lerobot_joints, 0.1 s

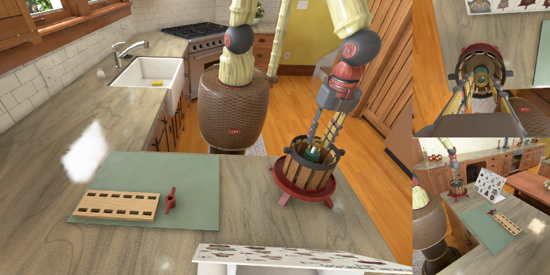R joints -28 5 34 99 -1 41 31, 493 230 239, 0 0 -100, -3 -100 1, 38. Torso joints 413. Base. Camera 1028 -127 653, -79 -1 -62, -2 100 1
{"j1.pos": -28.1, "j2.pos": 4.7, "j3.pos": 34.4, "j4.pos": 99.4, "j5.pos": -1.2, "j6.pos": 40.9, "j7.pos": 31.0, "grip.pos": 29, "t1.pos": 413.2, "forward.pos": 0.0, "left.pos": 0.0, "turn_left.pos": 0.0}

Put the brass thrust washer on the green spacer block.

{"j1.pos": -27.9, "j2.pos": 4.7, "j3.pos": 34.6, "j4.pos": 99.6, "j5.pos": -0.6, "j6.pos": 40.4, "j7.pos": 30.7, "grip.pos": 20, "t1.pos": 413.3, "forward.pos": -0.1, "left.pos": -0.1, "turn_left.pos": 0.0}
